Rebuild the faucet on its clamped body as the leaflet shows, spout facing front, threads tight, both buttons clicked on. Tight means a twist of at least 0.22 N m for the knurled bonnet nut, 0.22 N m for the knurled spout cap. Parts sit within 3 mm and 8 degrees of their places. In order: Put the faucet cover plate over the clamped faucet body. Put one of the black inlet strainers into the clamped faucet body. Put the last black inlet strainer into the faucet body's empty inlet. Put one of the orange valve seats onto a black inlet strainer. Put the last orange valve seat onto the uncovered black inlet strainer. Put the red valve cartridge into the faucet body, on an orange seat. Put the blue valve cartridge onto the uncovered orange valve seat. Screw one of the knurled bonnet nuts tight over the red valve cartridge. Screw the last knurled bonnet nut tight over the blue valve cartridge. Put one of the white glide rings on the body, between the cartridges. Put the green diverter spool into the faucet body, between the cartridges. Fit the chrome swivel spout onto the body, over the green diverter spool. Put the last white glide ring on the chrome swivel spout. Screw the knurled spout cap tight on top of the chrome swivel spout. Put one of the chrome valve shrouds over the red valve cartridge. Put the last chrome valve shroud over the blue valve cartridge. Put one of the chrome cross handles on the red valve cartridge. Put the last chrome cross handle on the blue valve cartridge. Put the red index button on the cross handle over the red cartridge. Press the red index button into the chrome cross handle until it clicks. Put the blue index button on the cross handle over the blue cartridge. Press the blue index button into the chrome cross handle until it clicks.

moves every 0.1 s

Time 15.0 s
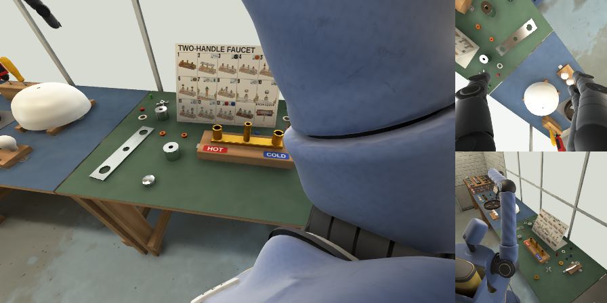C546 R373521365500600500417500444152t500408677i515590678m485590678e479444320

R500499498
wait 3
Re498499505
hold
Re499497508
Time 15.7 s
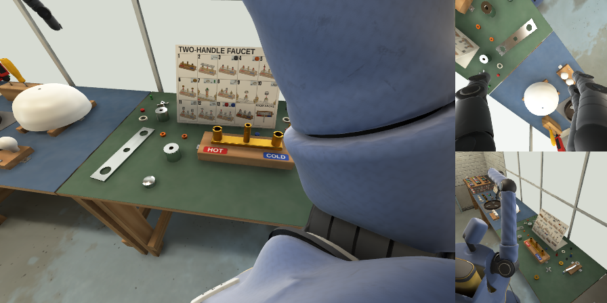C546 R373522365500600500417500444152t500408677i515590678m485590678e480445321

Re499497509
Re500495510
Re500496510
R500500498e500495511
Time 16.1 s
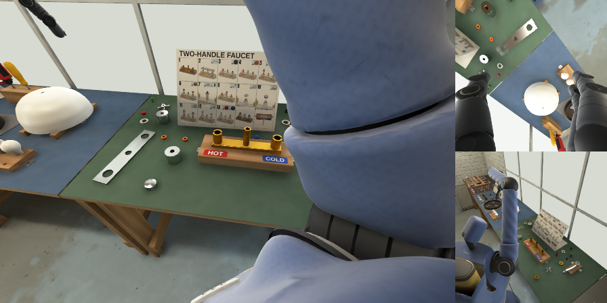C546 R373526365500600500417500444152t500408677i515590678m485590678e481446325

Re500495511
Re500494512
Re500493513
R500499499e500492513
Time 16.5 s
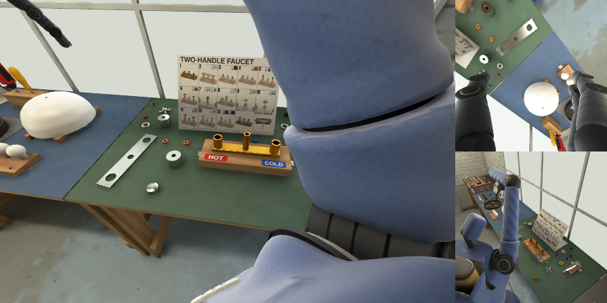C546 R373532364500600500417500444152t500408677i515590678m485590678e483448329

Re500492513
Re500492513
Re500491514
Re500491514
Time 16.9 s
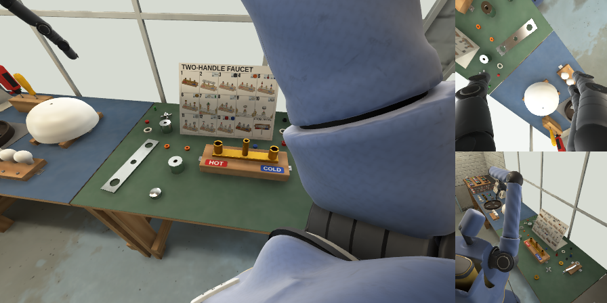C546 R373540365500600500417500444152t500408677i515590678m485590678e484451335

Re499491514
Re499491514
Re499491514
Re498491513
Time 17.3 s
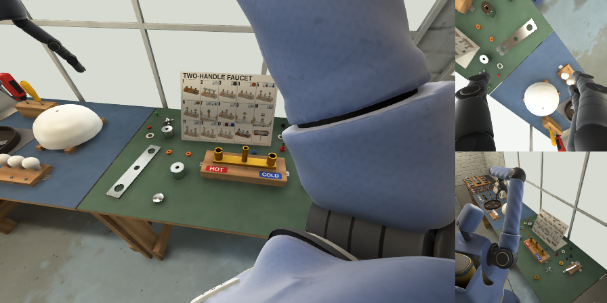C546 R373549364500600500417500444152t500408677i515590678m485590678e484454340

Re498491512
Re498492512
Re497492512
Re497491512
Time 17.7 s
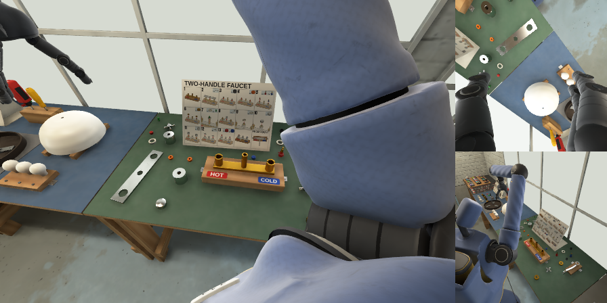C546 R373557364501600500417500444152t500408677i515590678m485590678e485458345

Re497491512
Re497492511
Re497492510
Re496492510
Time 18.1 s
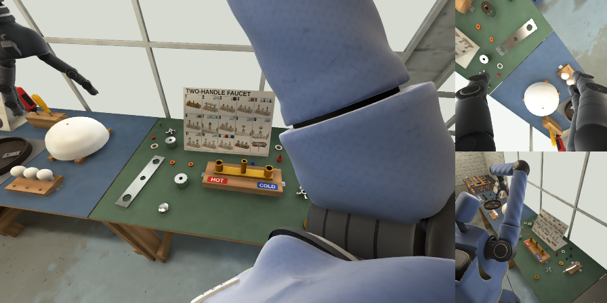C546 R373566364500600500417500444152t500408677i515590678m485590678e484462349

R499499498e496492510
Re496492510
Re496492510
Re496492510
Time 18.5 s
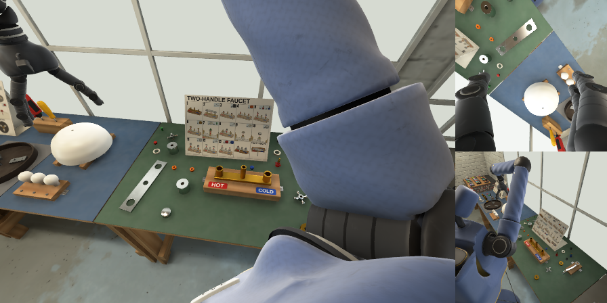C546 R373575364500600500417500444152t500408677i515590678m485590678e484467353

Re496492509
Re496492509
Re495492509
R500498499e495492509
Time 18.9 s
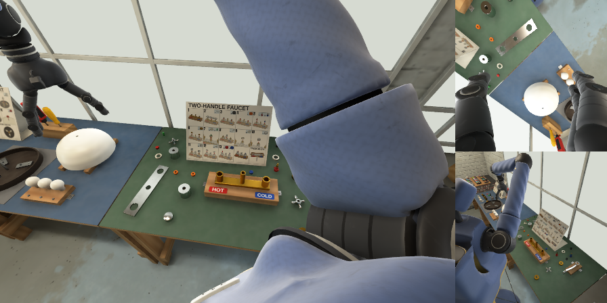C546 R373585364500600500417500444152t500408677i515590678m485590678e482471356

Re495492508
Re495493508
Re495493508
Re495492507
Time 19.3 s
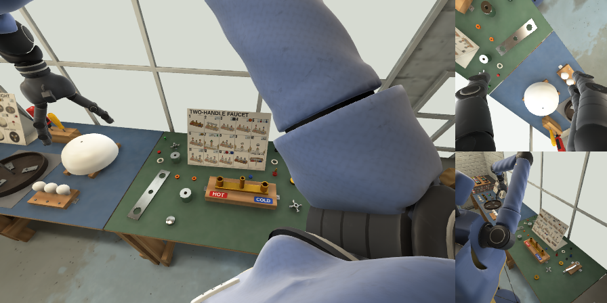C546 R373594364500600500417500444152t500408677i515590678m485590678e481476359

Re495493507
Re495494507
Re495493506
Re494494506
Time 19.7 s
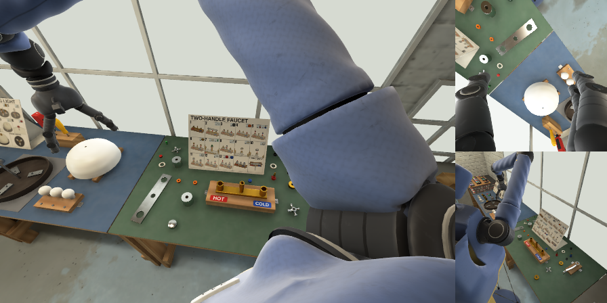C546 R373603364500600500417500444152t500408677i515590678m485590678e480480362

Re495495506
R500498498e496496505
Re496497504
Re496498503
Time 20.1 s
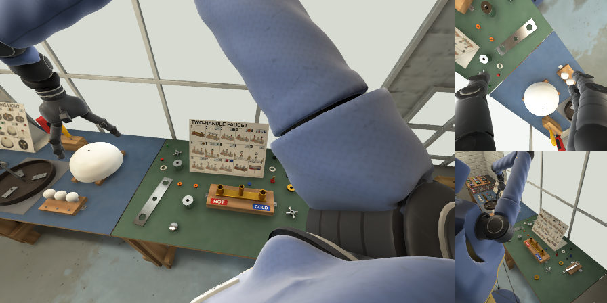C546 R373610364500600500417500444152t500408677i515590678m485590678e479484364

Re496498503
Re496498503
hold
Re496500502
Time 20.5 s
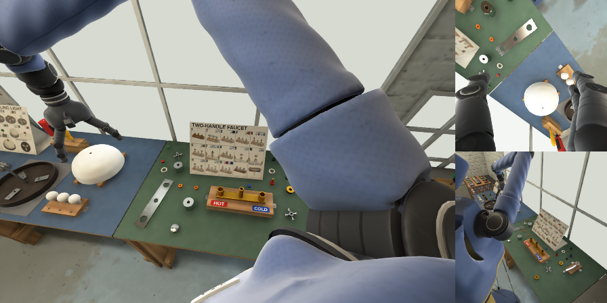C546 R373613364500600500417500444152t500408677i515590678m485590678e478486365

R500498499
Re497500502
R500499498
hold
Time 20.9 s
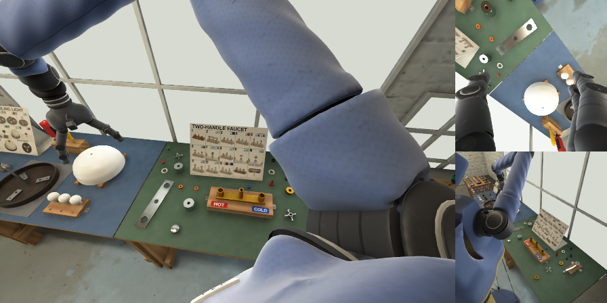C546 R373615364500600500417500444152t500408677i515590678m485590678e477487365

hold
hold
hold
B501506494
B504516485
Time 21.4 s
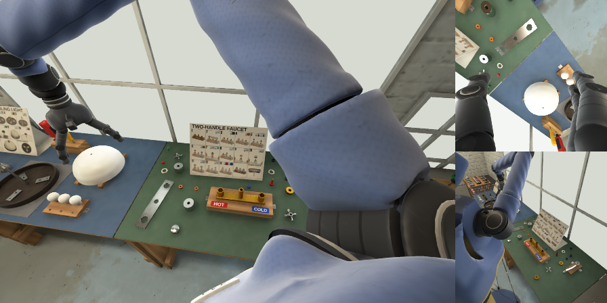C546 R373615364500600500417500444152t500408677i515590678m485590678e477487365

B507526474
B510536464
B513545456
B515552449
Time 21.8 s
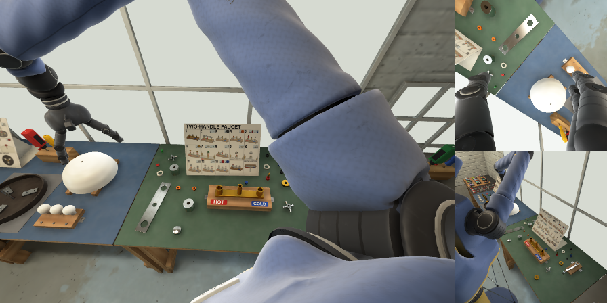C546 R372615363500600500417500444152t500408677i515590678m485590678e476488364

B517558443
B518562439
B519563438
B519561439
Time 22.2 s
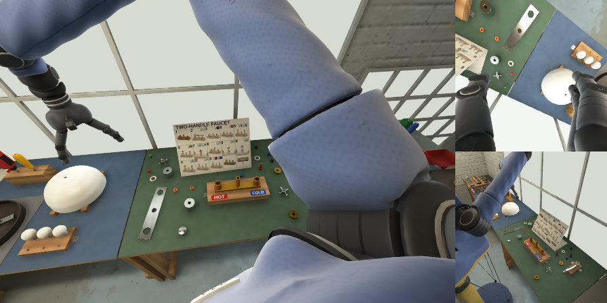C546 R373615364500600500417500444152t500408677i515590678m485590678e477488365

B517559441
B516555446
B514549452
B511540461
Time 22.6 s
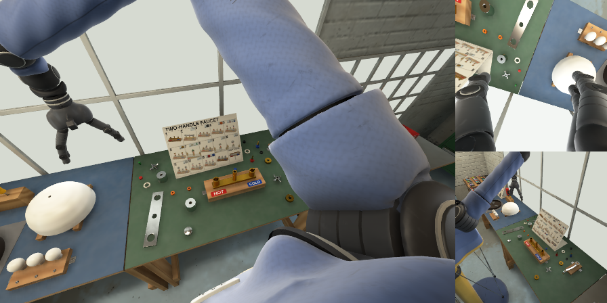C546 R374615364500600500417500444152t500408677i515590678m485590678e479487366

B508531470
B506521480
B503510490
hold
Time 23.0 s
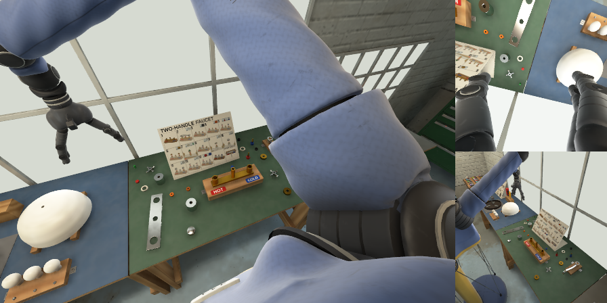C546 R374616364500600500417500444152t500408677i515590678m485590678e479487366

hold
hold
hold
hold
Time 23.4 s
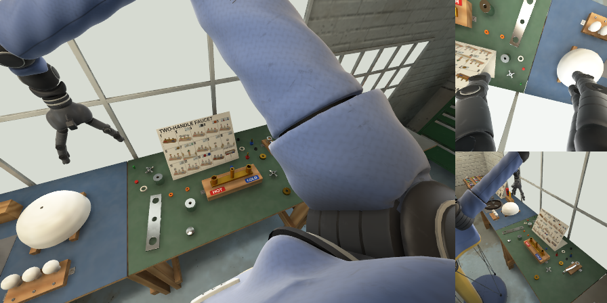C546 R373615364500600500417500444152t500408677i515590678m485590678e477487365

hold
hold
hold
hold
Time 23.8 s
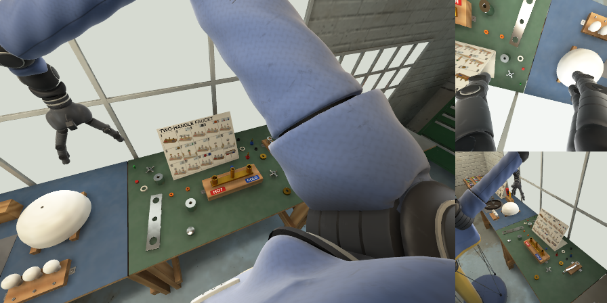C546 R373615364500600500417500444152t500408677i515590678m485590678e478487365

hold
hold
hold
hold
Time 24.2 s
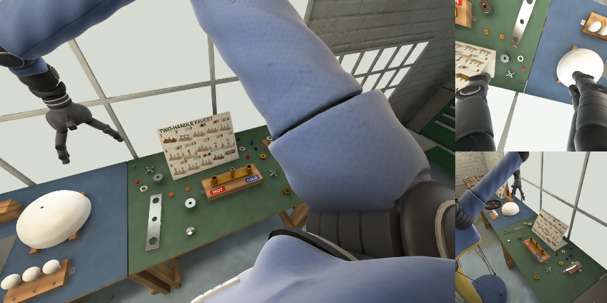C546 R373615364500600500417500444152t500408677i515590678m485590678e477487365

hold
R500499498
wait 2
R501495497t500502500i500498500m500498500
R504493495500501500500t500511500i500489500m500489500
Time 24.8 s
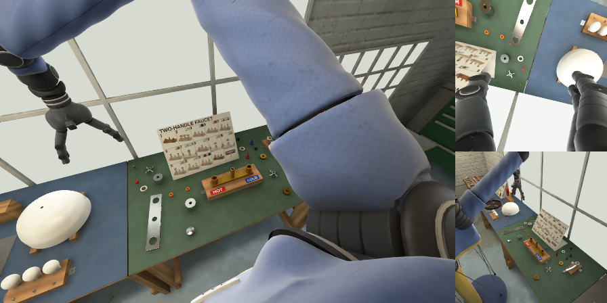C546 R374614363500600500417500444152t500410677i515588678m485588678e478487365

R509501491500503500500t500512500i500488500m500488500
R513512487500504500500t500510499i500490499m500490499
R517524485500504500500t500508499i500490499m500490499
R520533483500505500500t500506500i500489500m500489500e506519515
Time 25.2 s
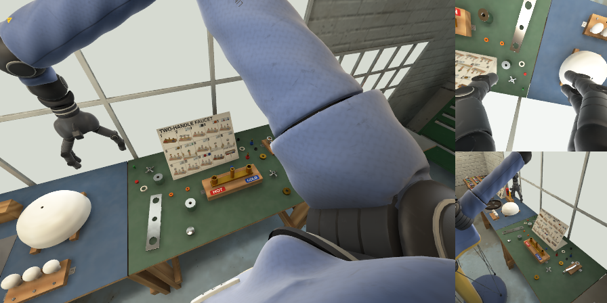C546 R380622359500600500414500449126t500424676i515572678m485572678e481490369

R522539481500506500500t500506500i500488500m500488500e505521515
R523541480500506500500t500507500i500488500m500488500e505524516
R522541480500506501500t500507500i500488500m500488500e504527516
R523541480500506501500t500508500i500488500m500488500e504528516
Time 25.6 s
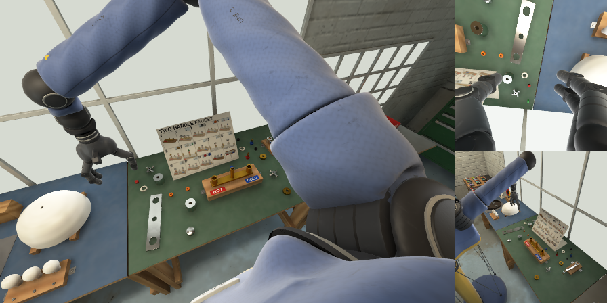C546 R390641351499600500410499457103t500433677i515558678m485558678e483499375

R523541480500506500500t500508500i500488500m500488500e502529514
R523541481499507500500t500509500i500488496m500488496e501530513
R523542481499507500500t500509500i500488490m500488490e501530512
R523541481500506501500t500510500i500494494m500494494e501530511
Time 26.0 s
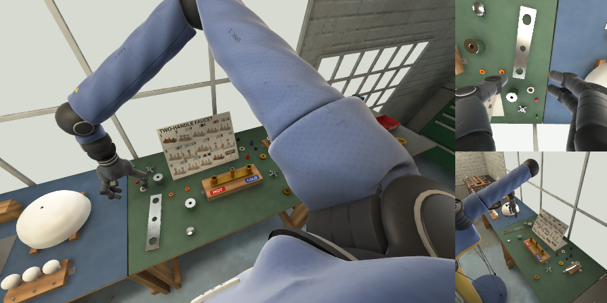C546 R401659343499600500406499467075t500444677i515541671m485541671e484511381

R523542480500506501500t500509500i500496494m500496494e500533511
R522540481500506500500t500511493e499533510
R520538483500505500500t500510492i500500499m500500499e499530508
R517534485500504500500t500506501i500496498m500496498
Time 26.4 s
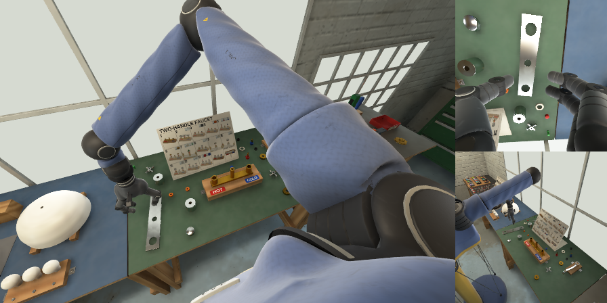C546 R410677335498600500403498475060t500457671i515539668m485539668e483524384

R512527488500503500500t500500501i500500499m500500499
R508522491500503500500t500503496i500499500m500499500
R505516495t500510494i500495499m500495499
R502510498t500501495i500501500m500501500
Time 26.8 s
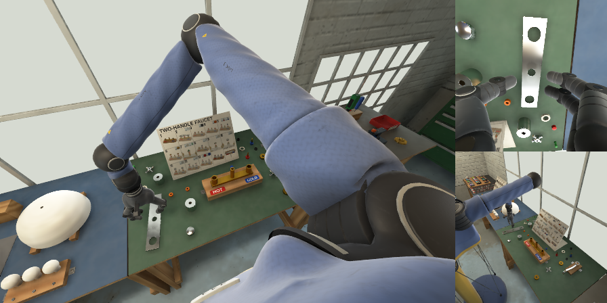C546 R413686333498600500402498478050t500463668i515536667m485536667e482533386

R500504499t500498497
hold
hold
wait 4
R499498497
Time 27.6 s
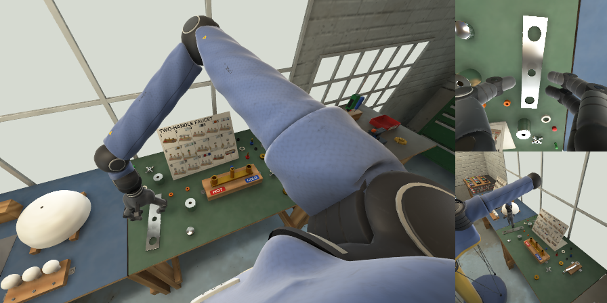C546 R413687333498600500402498478057t500460666i515539667m485539667e482534386

hold
hold
hold
R500507500e498505500
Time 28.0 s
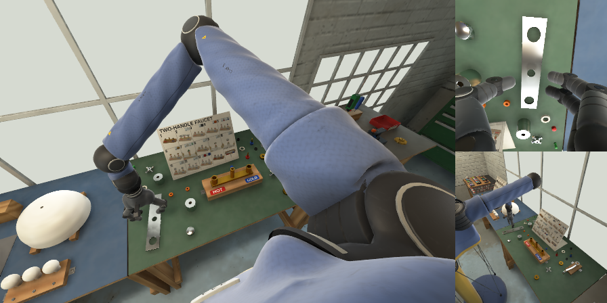C546 R413687332498600500402498478057t500459666i515539667m485539667e482534386

R499516501e499514502
R497525503e505535507
R497531504e507544508
R498531503e504535505
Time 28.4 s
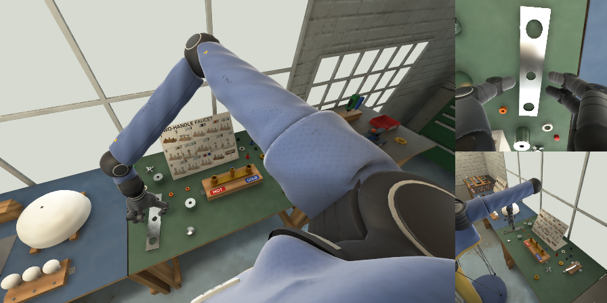C546 R412698334499600499402499478057t500459666i515539667m485539667e482546388

R498525501500501501500e498522500
R499517499e497516499
R500511498
R500504499
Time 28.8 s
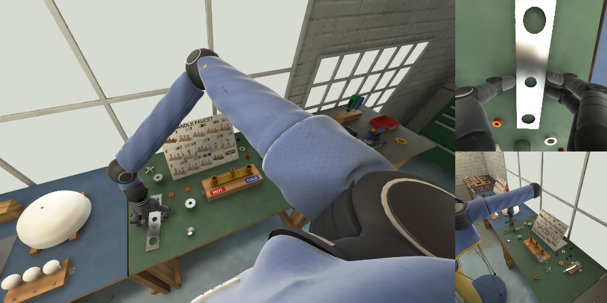C546 R412707334498600499402498479057t500460665i515539667m485539667e481554387

hold
hold
Rt500504495i500496493m500496493
Rt500505494
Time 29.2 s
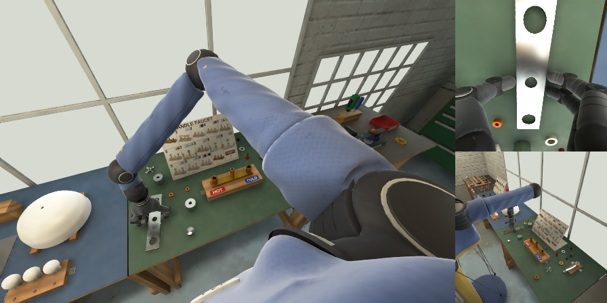C546 R412707335498600499402498479054t500461664i515537665m485537665e481554387

Ri500496495m500496495
R500499498t500501499i500496498m500496498
Rt500496505i500496500m500496500
Rt500496505i500495500m500499500
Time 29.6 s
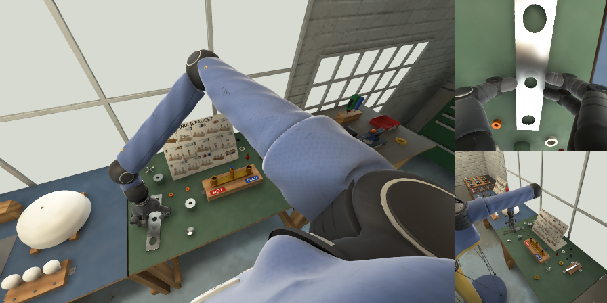C546 R412708334498600499402498479047t500463661i515533660m485533660e481554387

Rt500502501i500498499m500498499
Rt500509497i500498498m500496498
Rt500512496i500496498m500494498
Rt500510497
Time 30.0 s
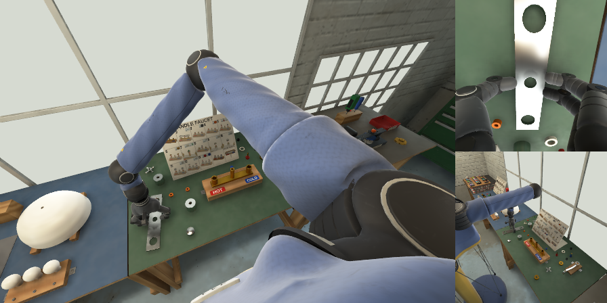C546 R412708334498600499402498479046t500464662i515533660m485533660e481554387

Rt500509495i500493498m500492497
Rm500491497
R500499499
R500498499
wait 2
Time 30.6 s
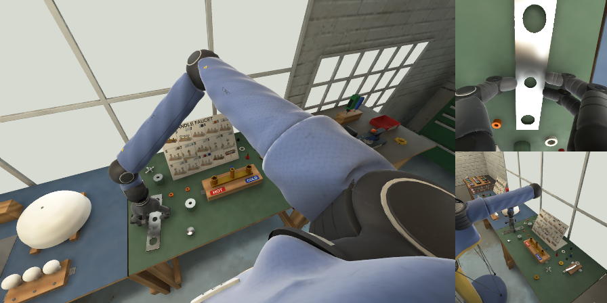C546 R412708334498600499402498479046t500464661i515532660m485532660e482554387

hold
R500497499
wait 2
R500497498
hold
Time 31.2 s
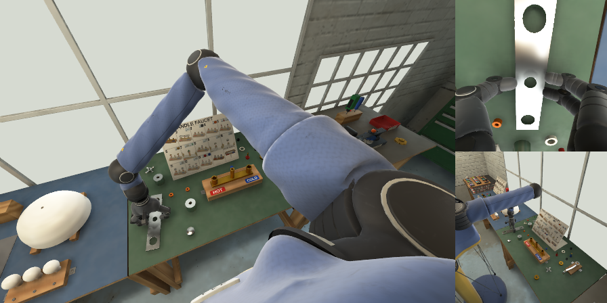C546 R412707334498600499402498479046t500464661i515532660m485532660e482554387

R499497499
hold
R500497499
R500496499
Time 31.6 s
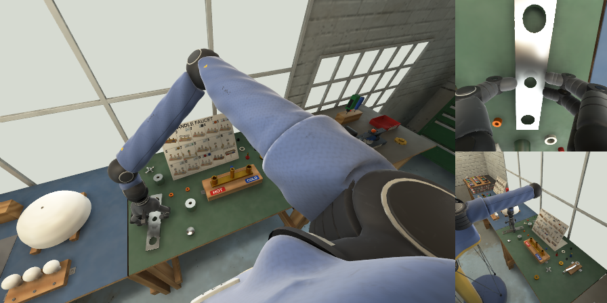C546 R412707334498600499402498479046t500464661i515532660m485532660e482554387

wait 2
R500498498
Rm500493498
R500498499
R500492499
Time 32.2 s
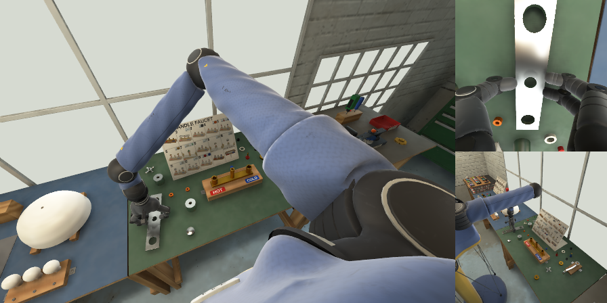C546 R412706334498600499402498479046t500464661i515532661m485532661e482553388

R501482499
R508472502501496500500e510477504
R520465506500490499500e518468506
R532465511500484499500e532466511
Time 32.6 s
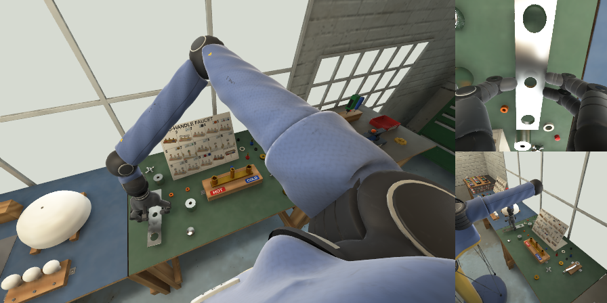C546 R416695336498600500404498472046t500464661i515533661m485533661e487543389

R542474515500480500500e539472512
R547481518500477500500e545476513
R548485519500476499500e546480512
R550487519500476499500e548482510
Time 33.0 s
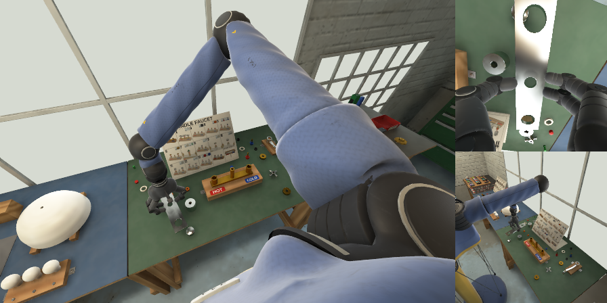C546 R436686344498600499419498442046t500464661i515533661m485533661e505532395

R549488518500476499500e548482508
R549488518500477499500e550484506
R549487518500477499500e554485505
R549487518501476499500e555485503
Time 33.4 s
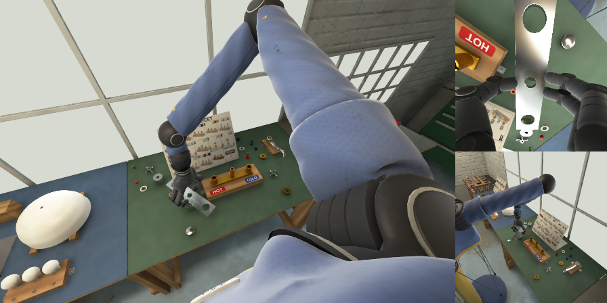C546 R458681353499600499445498416046t500464661i515533661m485533661e528523398

R549487518501476499500e554486500
R549487518500476499500e558487498
R548487518500476499500e561488496
R549487519500476499500t500510495i500494498e560489492
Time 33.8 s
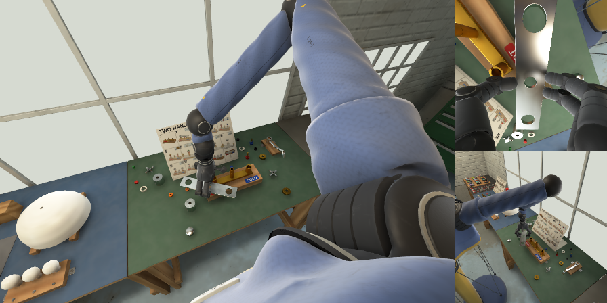C546 R479676362499600498480498402046t500464661i515533661m485533661e554518397

R549487518500477499500e561491489
R548487519501477499500e568500488
R546488518501477500500e571511485
R544491517500478499500e570520484
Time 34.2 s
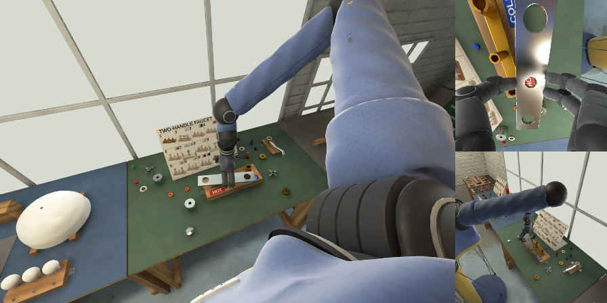C546 R500671370499600498515498401046t500464660i515533661m485533661e583517391

R539494515500481499500e565530483
R529499511501486499500e551531486
R517504506501492499500e529525492
R506505502501497499500e513515497
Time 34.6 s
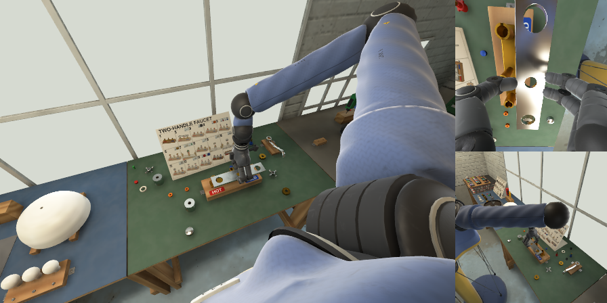C546 R513672375500600498537498407046t500464660i515533661m485533661e604529385

R501502500501499499500
hold
hold
R500498499
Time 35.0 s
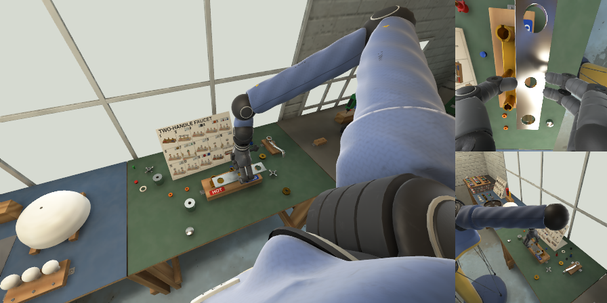C546 R514672376501600498538498407046t500464660i515533661m485533661e605530385

hold
hold
hold
hold
